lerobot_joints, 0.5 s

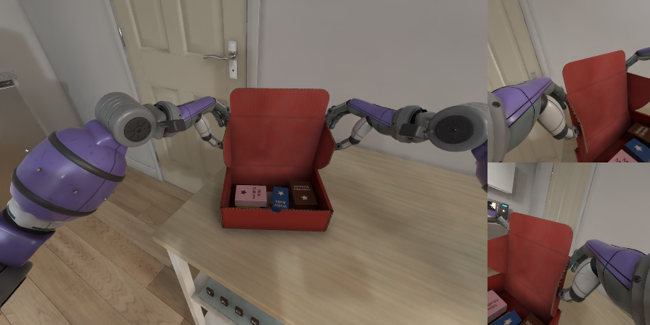R joints 103 52 -63 93 84 -31 16, 668 -128 951, 28 54 -80, 82 29 49, 45, tips 14 16 124, 21 76 126, 4 77 125, -13 77 121. L joints 79 40 -29 107 49 -54 33, 645 116 951, 37 -48 -80, -86 15 -49, 46, tips 13 -16 125, 21 -77 126, 4 -77 125, -13 -77 121. Torso joints 301. Base. Camera 205 12 1197, 80 11 -60, 13 -99 0
{"right_j1.pos": 103.3, "right_j2.pos": 52.0, "right_j3.pos": -62.6, "right_j4.pos": 92.9, "right_j5.pos": 83.7, "right_j6.pos": -31.1, "right_j7.pos": 15.9, "right_grip.pos": 47, "right_thumb_x.pos": 13.6, "right_thumb_y.pos": 16.4, "right_thumb_z.pos": 124.1, "right_index_x.pos": 20.8, "right_index_y.pos": 76.5, "right_index_z.pos": 125.6, "right_middle_x.pos": 4.1, "right_middle_y.pos": 76.7, "right_middle_z.pos": 125.2, "right_ring_x.pos": -12.6, "right_ring_y.pos": 76.9, "right_ring_z.pos": 121.4, "left_j1.pos": 79.3, "left_j2.pos": 39.5, "left_j3.pos": -29.2, "left_j4.pos": 107.0, "left_j5.pos": 49.2, "left_j6.pos": -53.6, "left_j7.pos": 33.1, "left_grip.pos": 48, "left_thumb_x.pos": 13.0, "left_thumb_y.pos": -15.8, "left_thumb_z.pos": 124.5, "left_index_x.pos": 21.0, "left_index_y.pos": -76.8, "left_index_z.pos": 125.6, "left_middle_x.pos": 4.1, "left_middle_y.pos": -76.9, "left_middle_z.pos": 125.2, "left_ring_x.pos": -12.6, "left_ring_y.pos": -77.0, "left_ring_z.pos": 121.4, "t1.pos": 300.9, "forward.pos": 0.0, "left.pos": 0.0, "turn_left.pos": 0.0}

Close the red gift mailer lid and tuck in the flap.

{"right_j1.pos": 101.2, "right_j2.pos": 43.6, "right_j3.pos": -54.8, "right_j4.pos": 76.3, "right_j5.pos": 112.2, "right_j6.pos": -44.8, "right_j7.pos": -11.6, "right_grip.pos": 46, "right_thumb_x.pos": 16.8, "right_thumb_y.pos": 17.3, "right_thumb_z.pos": 125.1, "right_index_x.pos": 20.9, "right_index_y.pos": 76.3, "right_index_z.pos": 125.6, "right_middle_x.pos": 4.3, "right_middle_y.pos": 76.5, "right_middle_z.pos": 125.2, "right_ring_x.pos": -12.6, "right_ring_y.pos": 76.9, "right_ring_z.pos": 121.3, "left_j1.pos": 82.7, "left_j2.pos": 37.7, "left_j3.pos": -28.9, "left_j4.pos": 94.1, "left_j5.pos": 75.0, "left_j6.pos": -51.3, "left_j7.pos": 15.6, "left_grip.pos": 45, "left_thumb_x.pos": 17.1, "left_thumb_y.pos": -18.0, "left_thumb_z.pos": 123.5, "left_index_x.pos": 21.0, "left_index_y.pos": -77.1, "left_index_z.pos": 125.7, "left_middle_x.pos": 4.1, "left_middle_y.pos": -76.6, "left_middle_z.pos": 125.2, "left_ring_x.pos": -12.5, "left_ring_y.pos": -77.0, "left_ring_z.pos": 121.3, "t1.pos": 300.9, "forward.pos": 0.0, "left.pos": 0.0, "turn_left.pos": 0.0}
